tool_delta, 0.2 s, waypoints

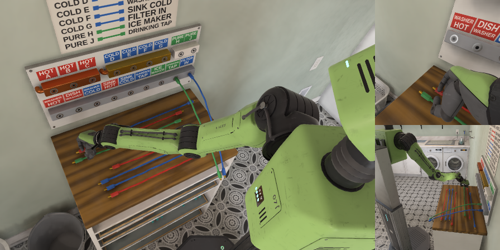R -271 1003 566, -23 95 -19, -66 -1 75, 5, tips 18 32 106, 18 62 107, 6 43 74, -10 40 65. Base. Camera 1904, 10 80 59, 99 -13 0

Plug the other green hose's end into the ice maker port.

R494500516500501499501t500499500i500501500m500500501r500500500 B501500500
